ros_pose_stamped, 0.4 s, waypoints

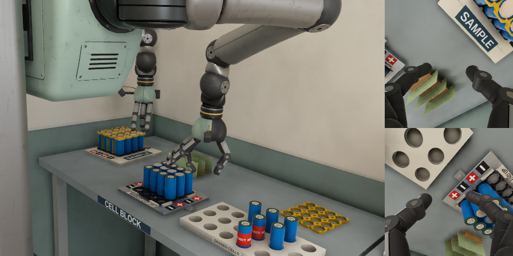R 436 -67 136, 0 6 -100, -65 76 5, 46, tips 0 -33 144, 23 101 131, 0 31 146, -23 100 131. L 580 345 154, 0 0 -100, 77 64 0, 46, tips 0 33 144, 23 -103 129, 0 -31 146, -23 -102 129. Base. Camera -371 -715 511, 73 64 -25, 67 -74 5
right_pose: {position: {x: 0.4355, y: -0.0666, z: 0.1365}, orientation: {x: -0.345, y: 0.938, z: 0.028, w: 0.012}}
right_gripper: {position: 0.0462}
right_thumb: {thumb_x: 0.0000, thumb_y: -0.0329, thumb_z: 0.1444}
right_index: {index_x: 0.0230, index_y: 0.1007, index_z: 0.1309}
right_middle: {middle_x: 0.0000, middle_y: 0.0310, middle_z: 0.1462}
right_ring: {ring_x: -0.0230, ring_y: 0.0997, ring_z: 0.1313}
left_pose: {position: {x: 0.5798, y: 0.3450, z: 0.1535}, orientation: {x: 0.422, y: 0.906, z: -0.001, w: 0.001}}
left_gripper: {position: 0.0464}
left_thumb: {thumb_x: 0.0000, thumb_y: 0.0330, thumb_z: 0.1444}
left_index: {index_x: 0.0230, index_y: -0.1027, index_z: 0.1290}
left_middle: {middle_x: 0.0000, middle_y: -0.0311, middle_z: 0.1460}
left_ring: {ring_x: -0.0230, ring_y: -0.1024, ring_z: 0.1290}
base: {forward: 0.0000, left: 0.0000, turn_left: 0.000}

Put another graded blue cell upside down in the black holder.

right_pose: {position: {x: 0.4630, y: -0.2026, z: 0.1215}, orientation: {x: -0.342, y: 0.939, z: 0.019, w: -0.006}}
right_gripper: {position: 0.0465}
right_thumb: {thumb_x: 0.0000, thumb_y: -0.0331, thumb_z: 0.1444}
right_index: {index_x: 0.0230, index_y: 0.1025, index_z: 0.1293}
right_middle: {middle_x: 0.0000, middle_y: 0.0312, middle_z: 0.1461}
right_ring: {ring_x: -0.0230, ring_y: 0.1019, ring_z: 0.1293}
left_pose: {position: {x: 0.5795, y: 0.3453, z: 0.1532}, orientation: {x: 0.422, y: 0.907, z: 0.000, w: 0.001}}
left_gripper: {position: 0.0465}
left_thumb: {thumb_x: 0.0000, thumb_y: 0.0331, thumb_z: 0.1443}
left_index: {index_x: 0.0230, index_y: -0.1026, index_z: 0.1290}
left_middle: {middle_x: 0.0000, middle_y: -0.0311, middle_z: 0.1459}
left_ring: {ring_x: -0.0230, ring_y: -0.1021, ring_z: 0.1292}
